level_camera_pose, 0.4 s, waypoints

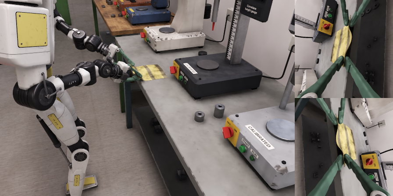R -49 615 1164, 63 48 61, 51 -85 15, 2. L -90 616 1297, 86 48 -17, -50 85 -15, 1. Camera 1499, 0 54 84, 100 0 0
R488654541563548561551415515002 L477654574586548483450585485001

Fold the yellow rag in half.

R490632541563548561551415515000 L480632575586548483450585485000
